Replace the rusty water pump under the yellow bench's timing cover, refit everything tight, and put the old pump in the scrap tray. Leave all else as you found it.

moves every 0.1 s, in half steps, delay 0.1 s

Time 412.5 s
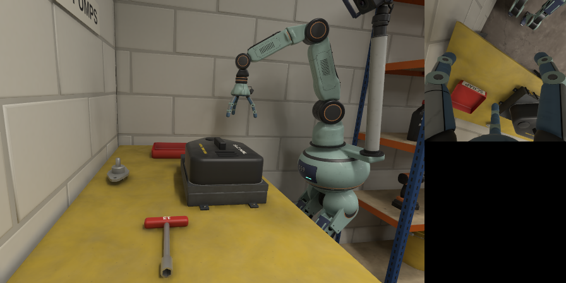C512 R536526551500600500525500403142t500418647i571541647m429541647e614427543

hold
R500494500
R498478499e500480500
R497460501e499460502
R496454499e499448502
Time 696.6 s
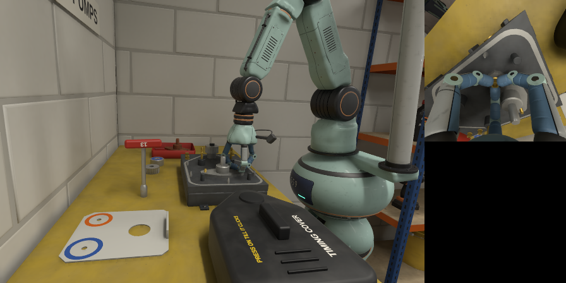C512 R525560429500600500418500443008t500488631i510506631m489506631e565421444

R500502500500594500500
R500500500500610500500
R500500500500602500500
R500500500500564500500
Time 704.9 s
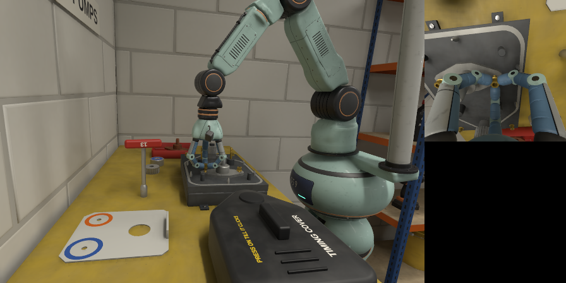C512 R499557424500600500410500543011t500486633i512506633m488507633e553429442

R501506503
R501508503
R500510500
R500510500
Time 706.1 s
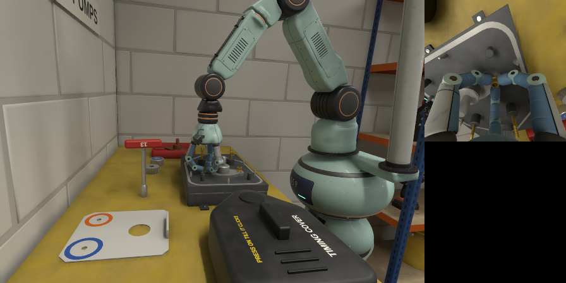C512 R499560424500600500446500584011t500486633i512506633m488507633e551430441

R500500500500564500500
hold
hold
R500500500500500500500
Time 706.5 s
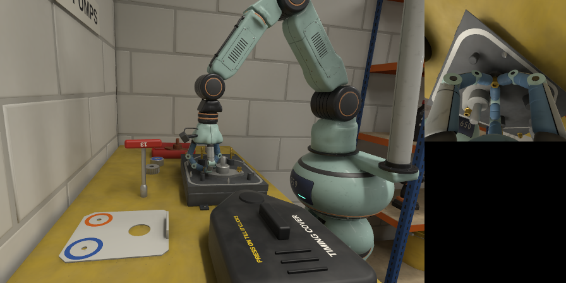C512 R499560424500600500472500596012t500486633i512506633m488507633e551430441

Rt500510493i486493488m514493489
Rt500503498i495497497m505497497
Rt500499500i501500500m499500500
Rt500496500i503502500m497502500
Rt500494500i505503500m495503500
Rt500493500i508505500m493504500
Ri506503500
hold
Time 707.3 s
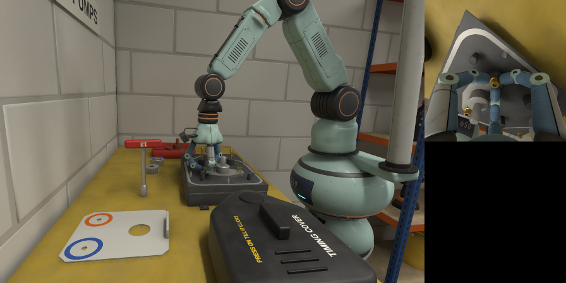C512 R499560424500600500471500596024t500479633i517510633m483510633e551430441

Ri501501500
hold
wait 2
R500480500500492500500t500490501i510506501m490506501
R500458500500478500500t500487505i513507505m487507505
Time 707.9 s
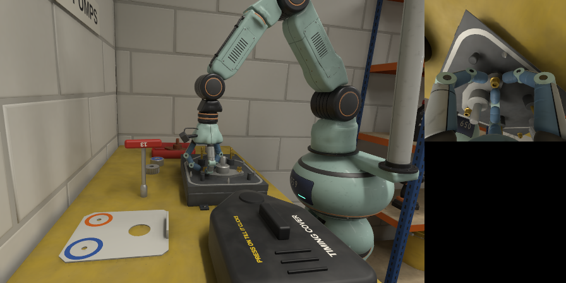C512 R499559424500600500471500596029t500477633i519511633m481511633e552429442

R500432500500446500500t500487505
R500412500500412500500t500493504m494504504
R500402500500396500500
R498402499501392498500
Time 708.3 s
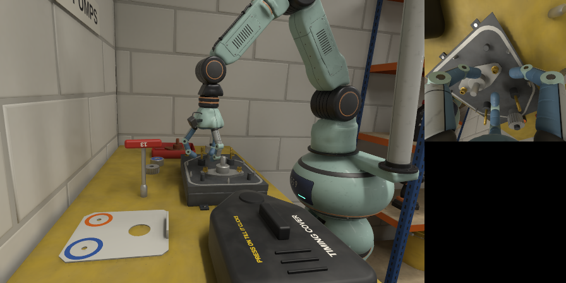C512 R499543424500600500429500570057t500463638i532518638m469518638e563422445

R486412495501390498500
R470428494500392500500
R447452488500392500500
R425472482501392498500
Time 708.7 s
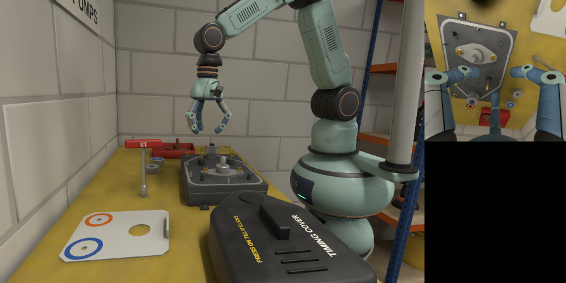C512 R494525423500600500400500496057t500463638i532518638m468519638e565421446

R411488478501392498500
R402494476500390500500
R402494476499390502500
R405496476499390502500
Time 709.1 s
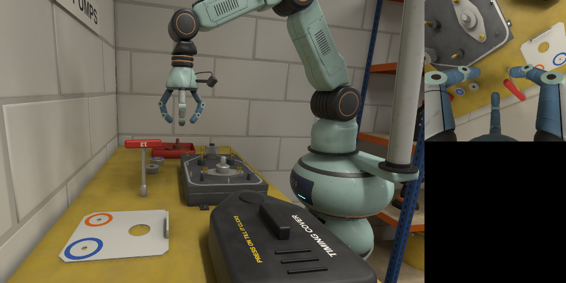C512 R477522419501600501428501431058t500463638i532518638m468519638e554428443

R411502478501392503500
R421512480501396503500
R449528487499410502500
R477540494499430502500
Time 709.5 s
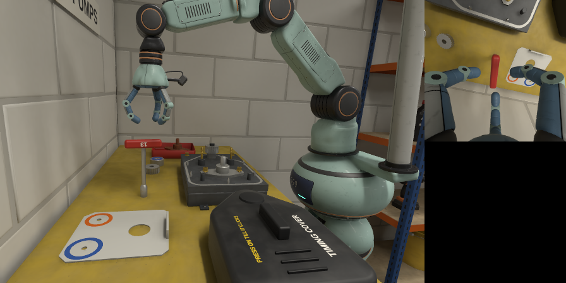C512 R456524414501600501510501400058t500463638i532518638m468519638e537445438

R494528498501460503500
hold
R500500500500498500500
R500500500
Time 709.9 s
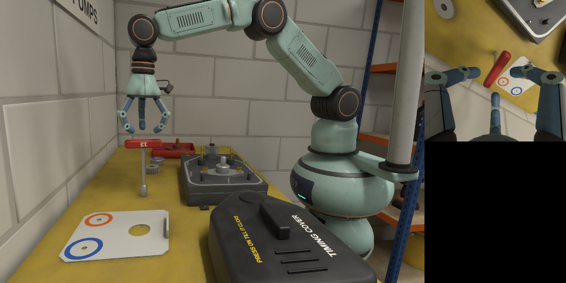C512 R455528413500600501535501406058t500463638i532518638m468519638e536447437

hold
Rm499500500
Rt500494504i505503504m494503504
Rt500479509i517511509m482510509
Rt500466509i528517509m472516509
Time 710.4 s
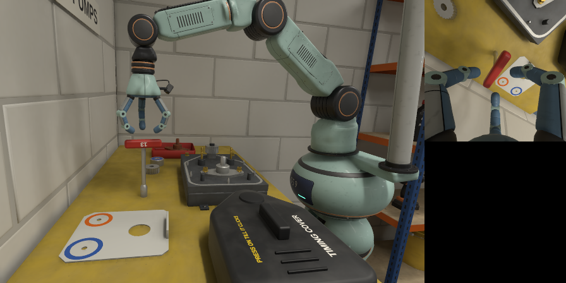C512 R455528413500600501535500406064t500460641i535520640m465520640e536447437

Rt500464504i532519504m468518504
Ri524514500m476514500
Rt500487498
hold
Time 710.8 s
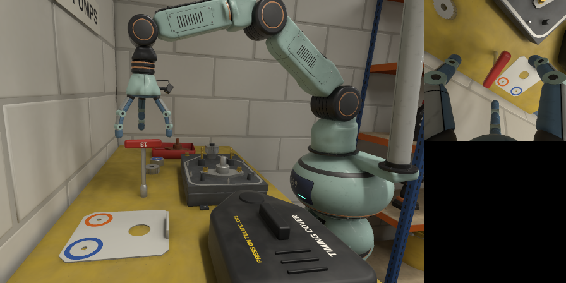C512 R455528413500600501535500406142t500422647i568540647m431540647e536447437

Rt500497500
Rt500499500
R500504500
R500524500
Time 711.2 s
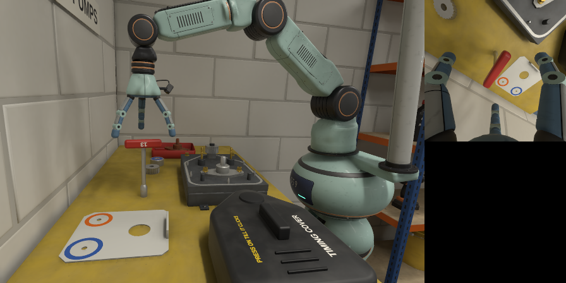C512 R455529413500600501535500406142t500418647i571541647m429541647e536447437

R500546500
R498562499
R498570499
R500574500
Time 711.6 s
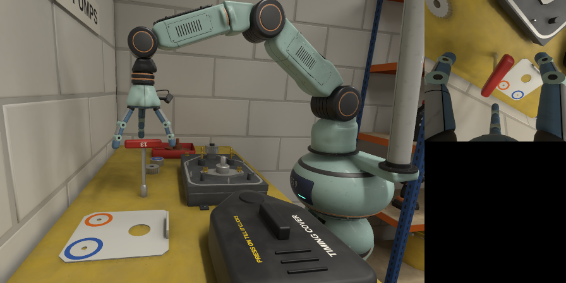C512 R454539413501600501535500406142t500418647i571541647m429541647e533451436

R502574501
R500562500
R500548500
R500532500
